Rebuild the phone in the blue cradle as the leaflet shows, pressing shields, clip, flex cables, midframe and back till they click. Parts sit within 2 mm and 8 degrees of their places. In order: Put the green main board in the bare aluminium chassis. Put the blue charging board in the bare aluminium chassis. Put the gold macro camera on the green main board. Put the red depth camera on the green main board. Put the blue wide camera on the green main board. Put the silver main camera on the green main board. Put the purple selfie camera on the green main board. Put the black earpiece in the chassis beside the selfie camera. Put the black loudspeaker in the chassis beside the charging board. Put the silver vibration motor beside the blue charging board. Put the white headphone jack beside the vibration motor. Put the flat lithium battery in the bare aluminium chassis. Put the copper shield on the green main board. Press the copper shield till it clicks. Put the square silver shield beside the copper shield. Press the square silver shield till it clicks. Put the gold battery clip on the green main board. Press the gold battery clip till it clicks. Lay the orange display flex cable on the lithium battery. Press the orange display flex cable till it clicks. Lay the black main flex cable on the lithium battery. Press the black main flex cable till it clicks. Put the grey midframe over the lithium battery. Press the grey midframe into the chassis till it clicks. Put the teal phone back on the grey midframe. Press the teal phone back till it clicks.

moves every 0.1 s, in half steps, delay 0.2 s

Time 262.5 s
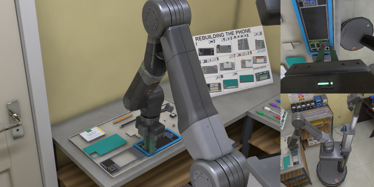C529 R516715524500600500565500424018e523574483

R521484555
R529490580
R535494593
R536496595
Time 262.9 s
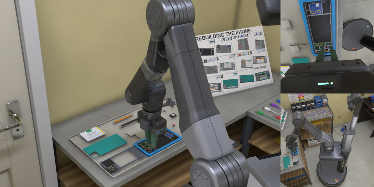C529 R519712533500600500565500424018e527575487

R538498596
R536498595
R535498597
R535500597
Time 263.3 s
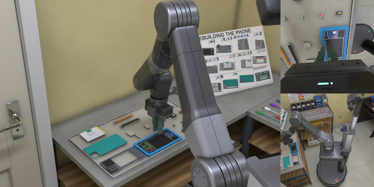C529 R527711555500600499565500424018e532582498

R535500597
R535498597
R535498597
R536500595
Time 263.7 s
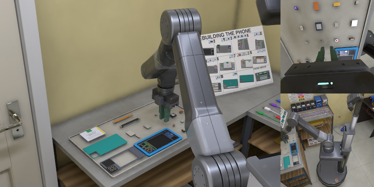C529 R534711577500600499565499424018e537592509

R535502593
R531502587
R523504562
R513506537
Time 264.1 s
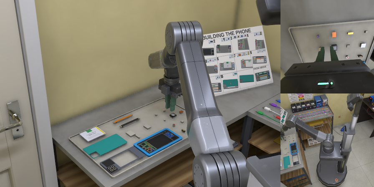C529 R542712598500600499565499424018e541607520

R505504515
R501500503
hold
hold
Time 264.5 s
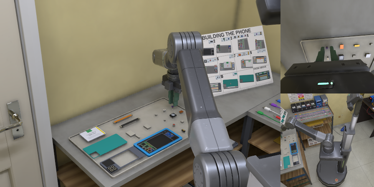C529 R544713605500600499565500424018e542612523

hold
R499498497500502500500
R499500497500502500497
R497506497
R496512499
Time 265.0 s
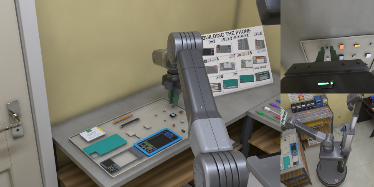C529 R544713605500600500564500423018e542612523

R496510499
R499506497
hold
hold
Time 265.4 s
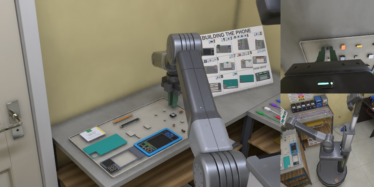C529 R544715605500600500564500423015e541613524

R501498498502500501492
hold
hold
hold
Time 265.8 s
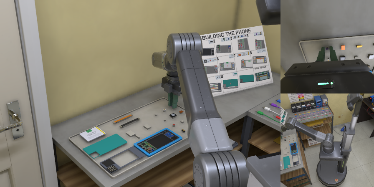C529 R544715605500600500564500423015e541612523

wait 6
R499498497
hold
hold
hold
R498492499
R497486497
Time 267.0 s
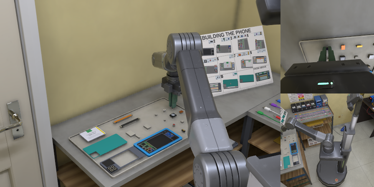C529 R544715605500600500564500423006e541612523

R495482485
R490480470
R477482444
R466486422
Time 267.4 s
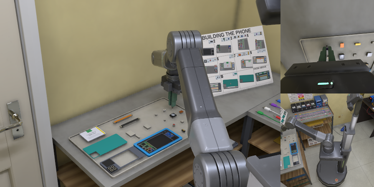C529 R543713604500600500564501423006e541610522

R460492409
R461496406
R459498405498500499500
R459498405
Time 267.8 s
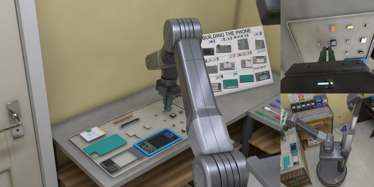C529 R535711584500600501564501423006e537594511

R459498405
R461498406
R461498408
R461498408
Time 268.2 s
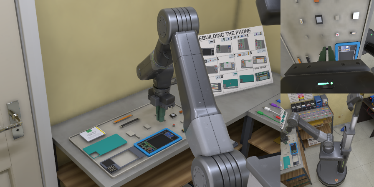C529 R527710566500600500564500423006e533587503

R461500406
R461502406
R462504408
R464508415
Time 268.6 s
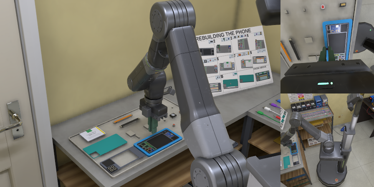C529 R517711543500600500564500423006e526577489

R475514437
R485516462
R494512483
hold
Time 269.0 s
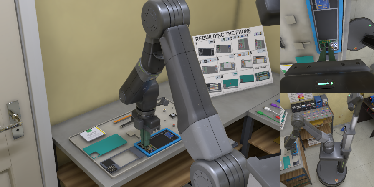C529 R511714530500600500564500423006e522575484

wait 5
R503498499
hold
hold
hold
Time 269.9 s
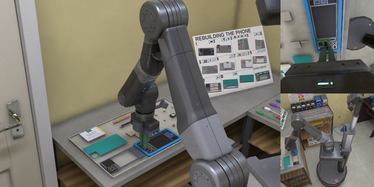C529 R511714529500600500564500423006e521575484

R501502498
R498506499
R498506499
R501502498500500500506
hold
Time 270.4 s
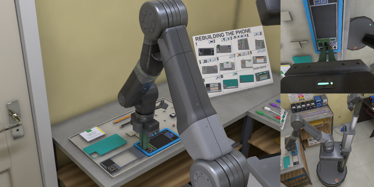C529 R511715529500600500564500423006e521576484

hold
hold
R501500498
hold
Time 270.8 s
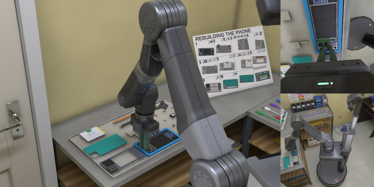C529 R511715529500600500564500423012e521576484

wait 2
R503494499
R504488500
R512484507
R524484516500500500512
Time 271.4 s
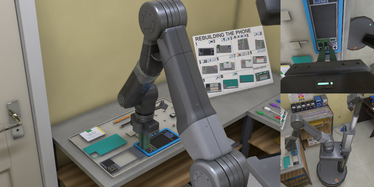C529 R511715529500600500564500423012e521576484

R548486531
R568488546
R580492554
R584496556
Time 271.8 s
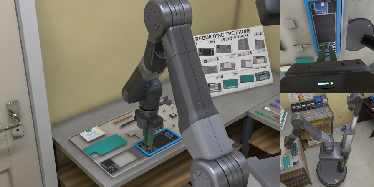C529 R517712533500600499564500423023e525575485

R584498556
R582500555
R580502554
R575502550
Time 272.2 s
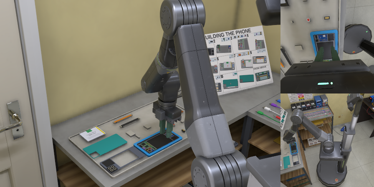C529 R536711547500600499564500423024e538578495

R557504537
R533506521
R513504509
hold
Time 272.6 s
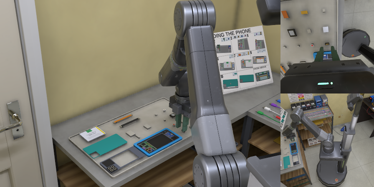C529 R550712556500600499564499423024e544581500

hold
hold
hold
hold
hold
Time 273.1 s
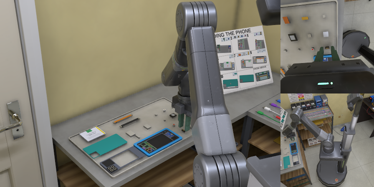C529 R551713558500600499564500423024e545582501

R499498497
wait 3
R499506497
R497512497502498501500
R497512497
R499506497
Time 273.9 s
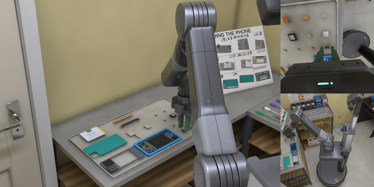C529 R551714558500600500564500423024e545582501

R501502498
hold
R501498498500500500489
hold
hold
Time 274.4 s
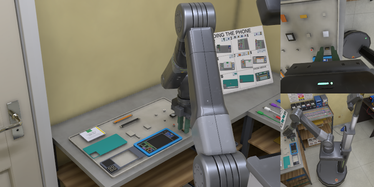C529 R551715557500600500565500424024e545583502

hold
hold
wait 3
R499494497
R497486497
